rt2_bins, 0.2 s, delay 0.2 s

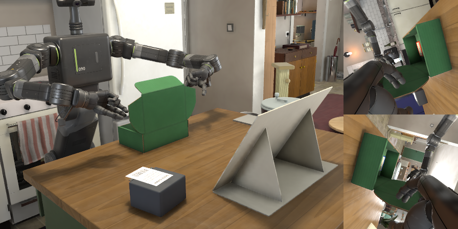R 604 -215 170, 71 55 -45, -61 79 1, 44, tips 15 17 124, 24 76 126, 7 77 125, -10 40 66, -22 39 59. L 612 184 172, 68 -58 -45, 64 76 -1, 45, tips 15 -17 124, 24 -77 125, 6 -77 125, -10 -41 66, -22 -39 60. Base. Camera 1609 -944 521, -69 67 -28, 71 71 -4

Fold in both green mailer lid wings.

0 128 128 128 128 128 128 137 128 128 128 128 128 128 128 128 128 128 128 128 128 128 128 129 128 128 127 128 127 136 128 128 128 128 128 128 128 128 128 128 128 128 128 128 128 128 128 128
